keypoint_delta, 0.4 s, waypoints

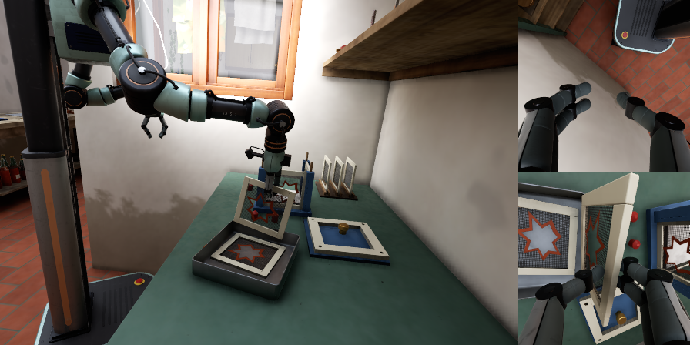R 55 280 749, 1 96 28, 22 -27 94, 2, tips 0 -8 142, 12 12 145, -12 9 145. L -488 233 1310, 1 100 3, -83 2 -55, 32, tips 0 25 145, 12 -24 147, -12 -24 147. Base. Camera 437, 2 28 96, 100 -7 0

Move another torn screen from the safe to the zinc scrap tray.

R534467598498502485497502495t500495503i500502501m500501502 L500500500496500498504500503t500500500i500500500m500500500 B501500500
